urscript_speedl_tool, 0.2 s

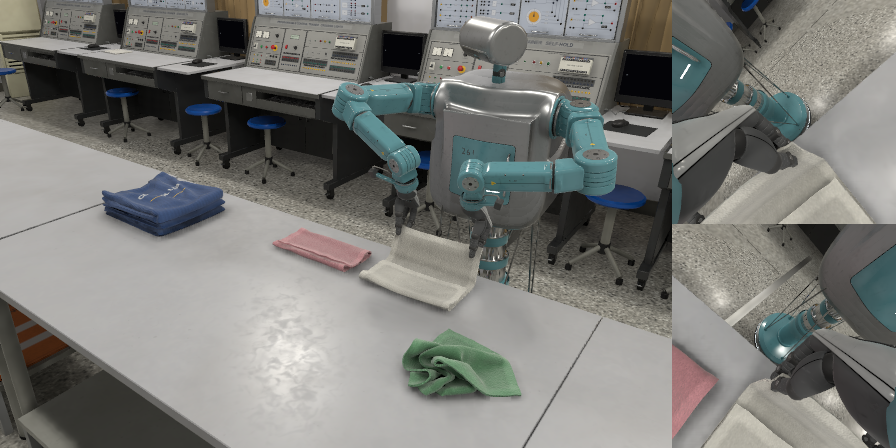R 182 713 1484, -23 93 -30, 57 38 73, 0, tips 14 38 125, 22 47 125, 4 47 126. L 364 714 1346, -23 93 -30, -57 -37 -73, 0, tips 15 -39 125, 22 -51 126, 4 -49 125. Base. Camera 1598, 0 42 91, 100 0 0

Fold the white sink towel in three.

speedl(in_tool([0.000, 0.000, 0.000, 0.00, 0.00, 0.00]), a=5) # right
rq_move(255) # right
set_thumb([0.000, 0.000, 0.000]) # right
set_index([0.000, 0.000, 0.000]) # right
set_middle([0.000, 0.000, 0.000]) # right
speedl(in_tool([0.000, 0.000, 0.000, 0.00, 0.00, 0.00]), a=5) # left
rq_move(255) # left
set_thumb([0.000, 0.000, 0.000]) # left
set_index([0.000, 0.000, 0.000]) # left
set_middle([0.000, 0.000, 0.000]) # left
set_base([0.086, 0.000, 0.00])
